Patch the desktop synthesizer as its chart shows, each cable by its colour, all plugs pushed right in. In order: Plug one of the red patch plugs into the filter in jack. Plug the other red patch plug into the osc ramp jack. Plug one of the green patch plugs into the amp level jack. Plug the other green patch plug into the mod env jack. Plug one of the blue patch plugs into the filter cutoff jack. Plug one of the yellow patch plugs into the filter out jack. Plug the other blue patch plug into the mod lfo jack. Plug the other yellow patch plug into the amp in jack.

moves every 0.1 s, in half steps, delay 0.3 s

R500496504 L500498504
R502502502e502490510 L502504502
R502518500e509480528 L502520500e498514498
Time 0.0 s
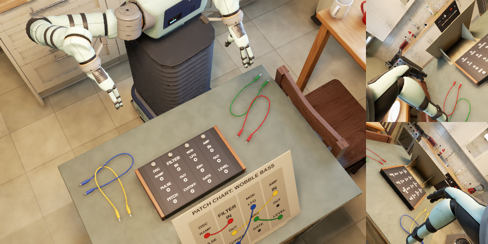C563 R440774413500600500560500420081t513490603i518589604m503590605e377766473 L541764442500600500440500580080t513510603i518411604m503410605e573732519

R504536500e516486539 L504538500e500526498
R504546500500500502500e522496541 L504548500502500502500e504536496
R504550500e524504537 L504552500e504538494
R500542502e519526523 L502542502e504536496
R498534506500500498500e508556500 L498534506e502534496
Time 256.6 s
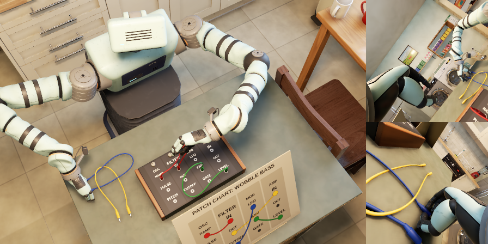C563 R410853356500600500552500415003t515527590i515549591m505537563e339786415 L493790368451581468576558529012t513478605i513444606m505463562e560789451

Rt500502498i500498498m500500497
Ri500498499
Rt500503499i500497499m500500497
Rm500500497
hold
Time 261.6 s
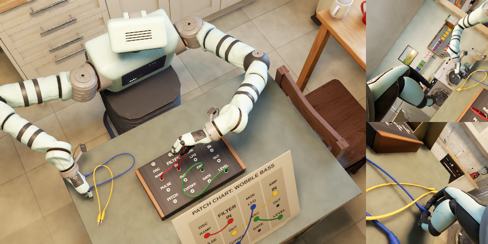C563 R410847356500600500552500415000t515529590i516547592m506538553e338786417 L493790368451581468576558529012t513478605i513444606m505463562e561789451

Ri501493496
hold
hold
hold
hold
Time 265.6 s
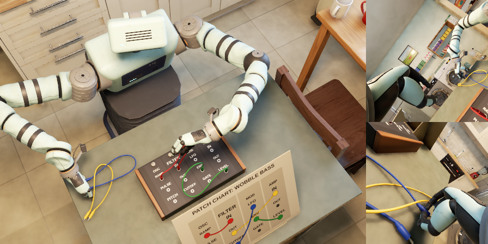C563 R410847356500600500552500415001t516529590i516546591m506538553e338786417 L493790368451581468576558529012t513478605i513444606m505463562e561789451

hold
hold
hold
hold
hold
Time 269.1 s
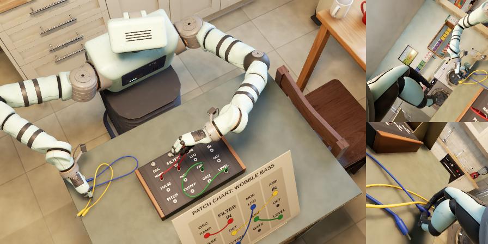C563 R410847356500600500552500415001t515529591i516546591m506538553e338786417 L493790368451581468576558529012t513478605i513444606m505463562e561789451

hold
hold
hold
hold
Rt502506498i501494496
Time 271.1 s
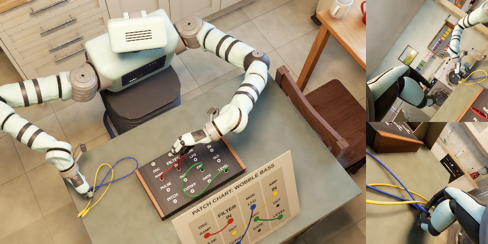C563 R410847356500600500552500415001t516528591i516546591m506538553e338786417 L493790368451581468576558529012t513478605i513444606m505463562e561789451

hold
hold
hold
hold
hold
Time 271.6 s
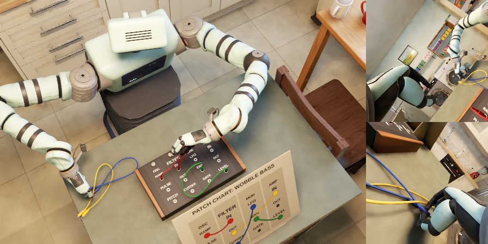C563 R410847356500600500552500415001t516528591i516546591m506538553e338786417 L493790368451581468576558529012t513478605i513444606m505463562e561789451

hold
hold
hold
Rt500507497
hold
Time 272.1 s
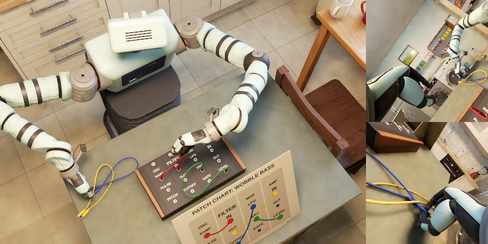C563 R410847356500600500552500415001t516528591i516546591m506538553e338786417 L493790368451581468576558529012t513478605i513444606m505463562e561789451

hold
hold
hold
hold
hold
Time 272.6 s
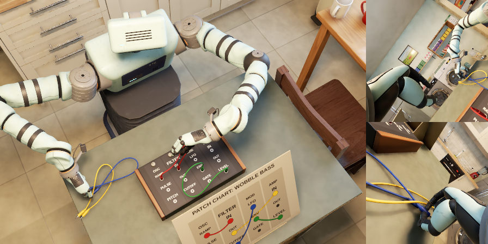C563 R410847356500600500552500415001t515529591i516546591m506538553e338786417 L493790368451581468576558529012t513478605i513444606m505463562e561789451

hold
hold
hold
hold
R506492502496500506500
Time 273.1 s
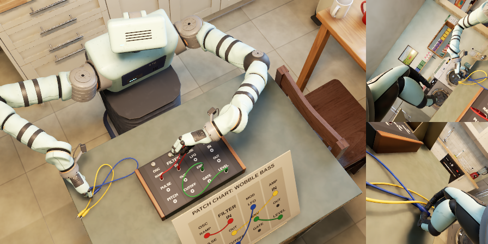C563 R410847356500600500552500415001t515529591i516546591m506538553e338786417 L493790368451581468576558529012t513478605i513444606m505463562e561789451

R514488501491500512500
R524480499487500517500
R530474497483500523500
R534472498479500527500
R534472498477500527500
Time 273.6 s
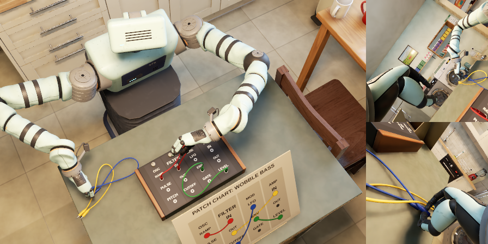C563 R412846355494600496552500415001t515529591i516546591m506538553e339786415 L493790368451581468576558529012t513478605i513444606m505463562e561789451

R534470500479500527500
R534470500479500529500
R534470498479500529500
R532470497479500529500
R532470499477500529500e569492443
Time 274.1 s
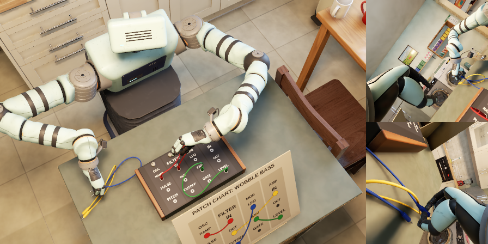C563 R420838353470593477553497415001t515529591i516546591m506538553e347785401 L493790368451581468576558529012t513478605i513444606m505463562e561789451

R530470499477500529500e572490449
R530468497479500529500e570488455
R528468497479500529500
R528460499479500527500
R528454499481500523500
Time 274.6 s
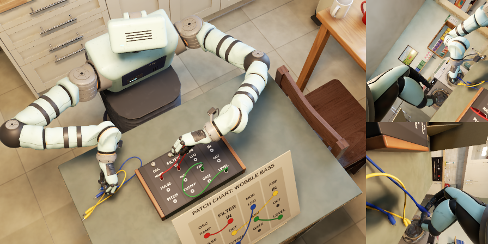C563 R428830351447574460554494416001t515529591i516546591m506538553e363784386 L493790368451581468576558529012t513478605i513444606m505463562e561789451

R522454499487500515500
R516462501494500508500t501507496i501495497
R506478502498500504500
R500492502
hold
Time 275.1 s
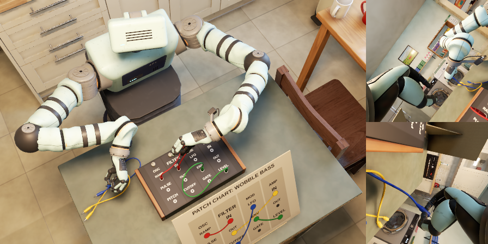C563 R434819350434556450556492417001t515529591i516546591m506538553e378779379 L493790368451581468576558529012t513478605i513444606m505463562e561788451

hold
hold
hold
R500496504
hold
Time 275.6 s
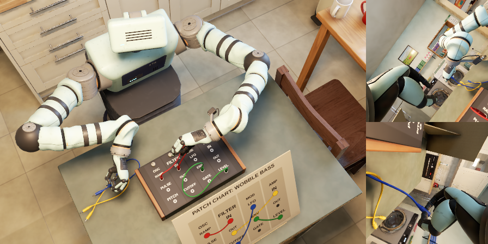C563 R435818350433555450556492417000t515529590i516546591m506538553e380777379 L493790368451581468576558529012t513478605i513444606m505463562e561788451

hold
hold
hold
hold
hold
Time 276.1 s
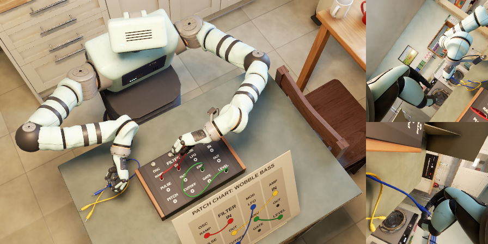C563 R435818350433555450556492417000t515529590i516546591m506538553e380777379 L493790368451581468576558529012t513478605i513444606m505463562e561788451

hold
hold
hold
hold
hold
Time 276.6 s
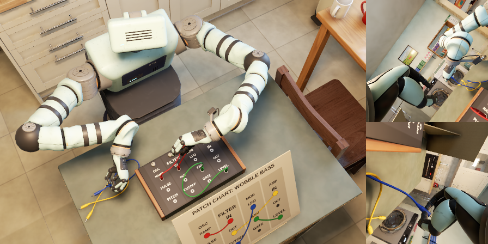C563 R435818350433555450556492417000t515529590i516546591m506538553e380777379 L493790368451581468576558529012t513478605i513444606m505463562e561788451

hold
hold
hold
hold
hold
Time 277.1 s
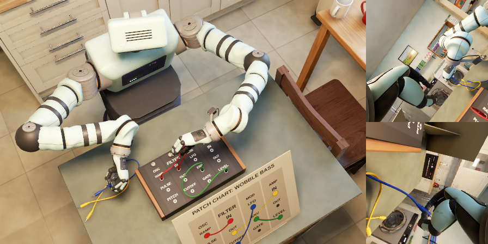C563 R435818350433555450556492417000t515529590i516546591m506538553e380777379 L493790368451581468576558529012t513478605i513444606m505463562e561788451

hold
hold
hold
hold
hold
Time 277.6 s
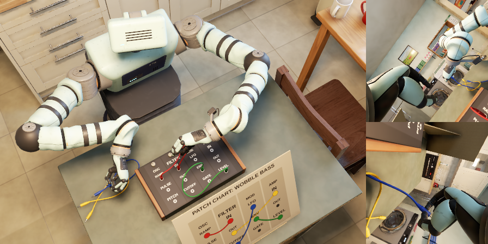C563 R435818350433555450556492417000t515529590i516546591m506538553e380777379 L493790368451581468576558529012t513478605i513444606m505463562e561788451

hold
hold
hold
hold
hold
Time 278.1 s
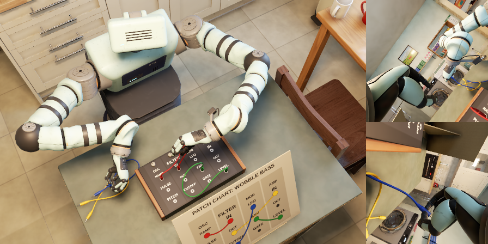C563 R435818350433555450556492417000t515529590i516546591m506538553e380777379 L493790368451581468576558529012t513478605i513444606m505463562e561788451

hold
hold
hold
hold
hold
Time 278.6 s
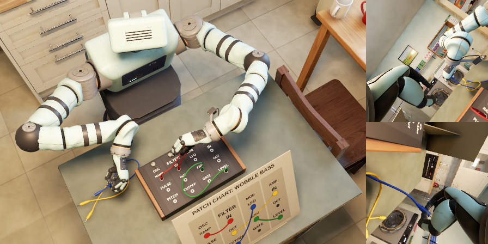C563 R435818350433555450556492417000t515529590i516546591m506538553e380777379 L493790368451581468576558529012t513478605i513444606m505463562e561788451

hold
hold
hold
hold
hold
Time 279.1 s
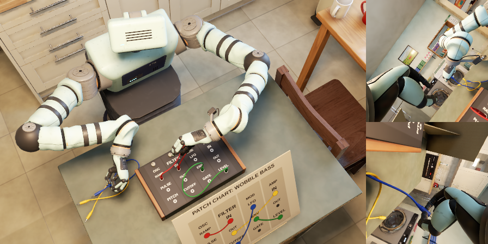C563 R435818350433555450556492417000t515529590i516546591m506538553e380777379 L493790368451581468576558529012t513478605i513444606m505463562e561788451

hold
hold
hold
hold
hold
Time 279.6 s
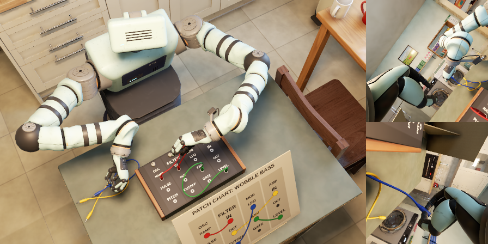C563 R435818350433555450556492417000t515529590i516546591m506538553e380777379 L493790368451581468576558529012t513478605i513444606m505463562e561788451

hold
hold
hold
hold
hold
hold
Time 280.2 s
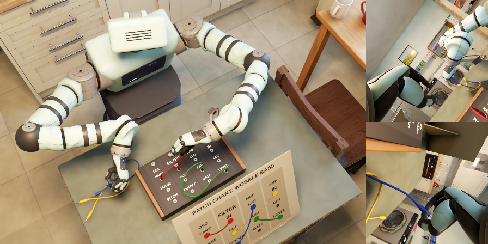C563 R435818350433555450556492417000t515529590i516546591m506538553e380777379 L493790368451581468576558529012t513478605i513444606m505463562e561788451

hold
hold
hold
hold
hold
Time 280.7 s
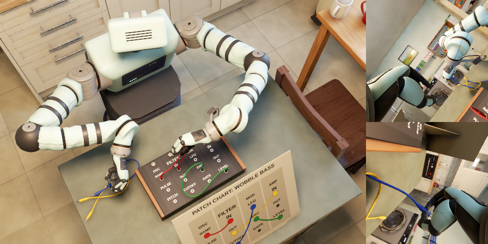C563 R435818350433555450556492417000t515529590i516546591m506538553e380777379 L493790368451581468576558529012t513478605i513444606m505463562e561788451

hold
hold
hold
hold
hold
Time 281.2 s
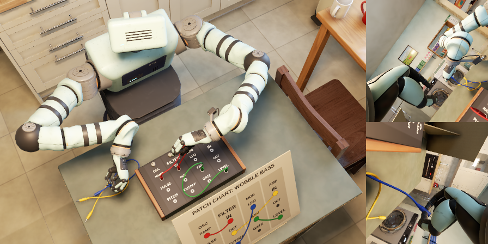C563 R435818350433555450556492417000t515529590i516546591m506538553e380777379 L493790368451581468576558529012t513478605i513444606m505463562e561788451

hold
hold
Rt500506498i501494497
hold
hold
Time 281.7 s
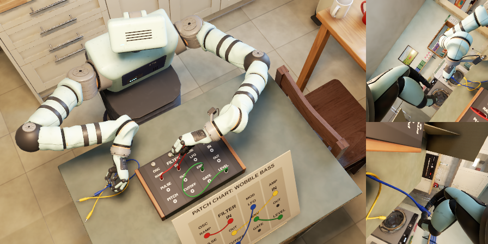C563 R435818350433555450556492417000t515529590i516546591m506538553e380777379 L493790368451581468576558529012t513478605i513444606m505463562e561788451

hold
hold
hold
hold
hold
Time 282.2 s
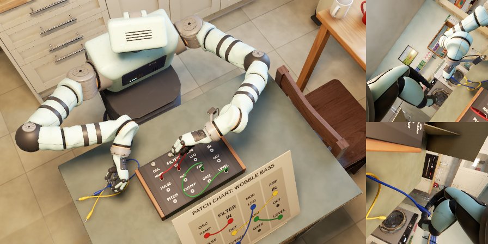C563 R435818350433555450556492417000t514529591i516546592m506538553e380777379 L493790368451581468576558529012t513478605i513444606m505463562e561788451

hold
hold
hold
hold
hold
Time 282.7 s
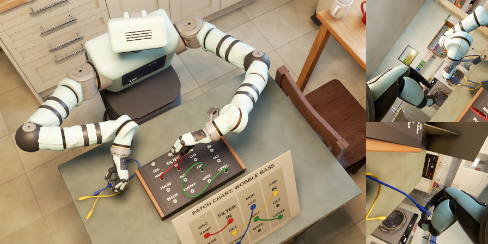C563 R435818350433555450556492417000t514529591i516546592m506538553e380777379 L493790368451581468576558529012t513478605i513444606m505463562e561788451

hold
hold
hold
hold
hold
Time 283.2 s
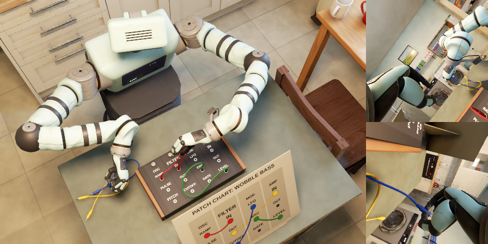C563 R435818350433555450556492417000t514529591i516546592m506538553e380777379 L493790368451581468576558529012t513478605i513444606m505463562e561788451

hold
hold
R500496504
R502486504502502494500
R506476504505506486500
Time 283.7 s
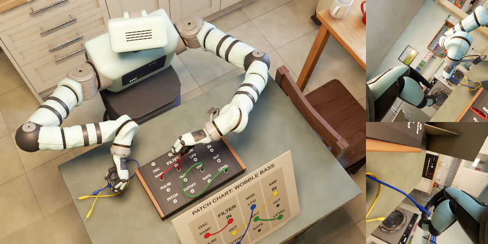C563 R435818350433555450556492417000t514529591i516546592m506538553e380777379 L493790368451581468576558529012t513478605i513444606m505463562e561788451

R510468504507508476500
R512464507509510470500
R514466507511512466500
R514472505512512464500
R514474505510512464500
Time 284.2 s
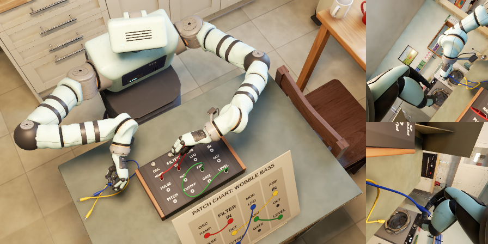C563 R436814350437563454552490415000t514529591i516546592m506538553e378776381 L493790368451581468576558529012t513478605i513444606m505463562e561788451

R516474505511512466500
R518476505511510466500
R518478507512510464500
R518478507512512464500
R518478507511512466500t502506497
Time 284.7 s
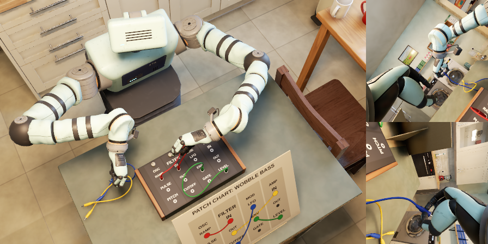C563 R441808351457585469537485408000t514529591i516546592m506538553e376773383 L493790368451581468576558529012t513478605i513444606m505463562e561788451

R518480507509512466500
R518482507510512464500
R520484507512510464500
R520484507511510466500
R520484507511512466500
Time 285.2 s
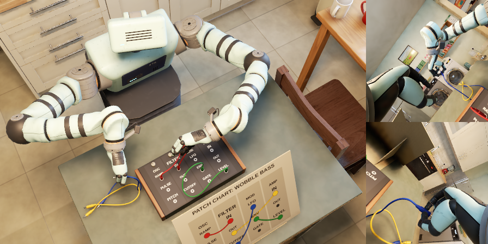C563 R447803353485597482521485403000t515529591i516546591m506538553e373773384 L493790368451581468576558529012t513478605i513444606m505463562e561788451

R520486509512512464500
R520488509512512464500
R520488507512510464500 L498496504
R522488507511510466500 L490494504500500504500
R522490509511512466500 L478492501502502508500
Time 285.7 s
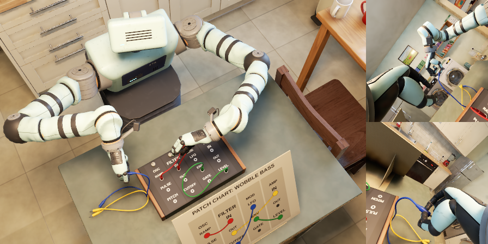C563 R453800354517598493506492401000t515529591i516546591m506538553e371774385 L493790368451581468576558529012t513478605i513444606m505463562e561788451

R522492509512512464500 L458490498503502514500
R522494507512512464500 L438488493505504518500
R522498507511510466500 L433492487503504520500
R524502507511510466500 L437496483503504520500
R522506507509508474500 L455500486503502516500
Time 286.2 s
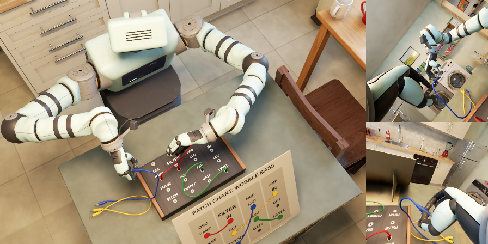C563 R460797356548588500494503400000t515529591i516546591m506538553e368776386 L487789368446578470573562529012t513478605i513444606m505463563e559790448

R516504507505506482500 L474502489502500510500
R510500506 L490500496
R504498506
L500496504
hold
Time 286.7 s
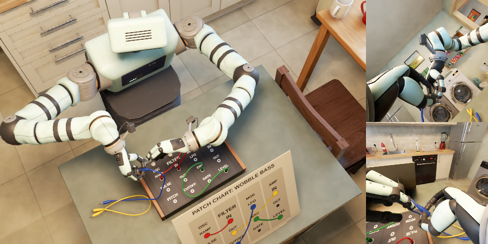C563 R467798357569572502488515402000t515529591i516546591m506538553e366778386 L473789363434570475564571530012t513478605i513443606m505463563e551795441

hold
hold
hold
hold
hold
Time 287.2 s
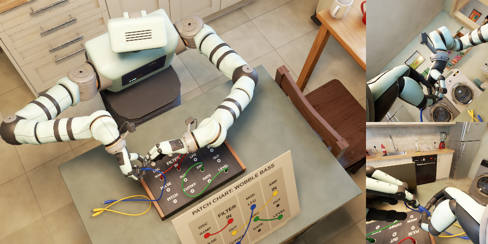C563 R467799357570572502488515402000t515529591i516546591m506538553e366778386 L472789363433570475563571530012t513478605i513443606m505463563e551795440

L498504496500500504500
L497510486502500510500
L497514480502500510500
L495514480502500508500
L495510488
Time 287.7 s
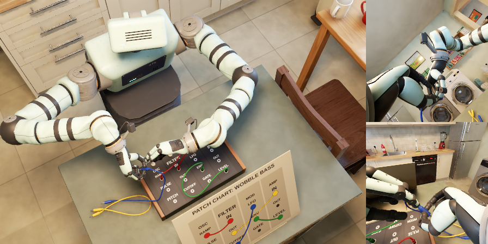C563 R467799357570572502488515402000t515529591i516546591m506538553e366778386 L472789362432569475563572530012t513478605i513443606m505463563e550796440

L496504496500500502500
L500500500
hold
hold
Lt500496500i500504500
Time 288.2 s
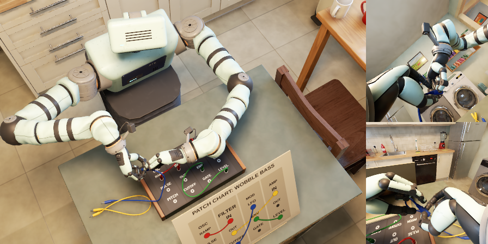C563 R467799357570572502488515402000t515529591i516546591m506538553e366778386 L471793357428565476558575531012t513478605i513443606m505463563e546801437

Lt500494500i501506500
L500496502i501506500
Lt500495500i501506500
Lt500495500i500506500
Lt500495500i500506500
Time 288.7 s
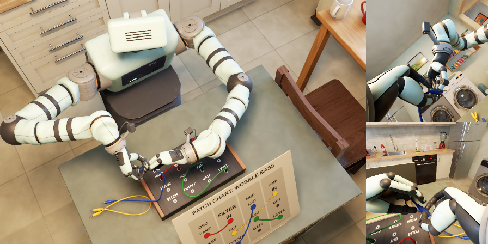C563 R467799357570572502488515402000t515529591i516546591m506538553e366778386 L471793357428565476558575531008t513475605i513446606m505463562e546801436

Li501506500
Lt500497498i501504498
Lt500493497i501508496m500500497
Lt500489497i501510497
hold
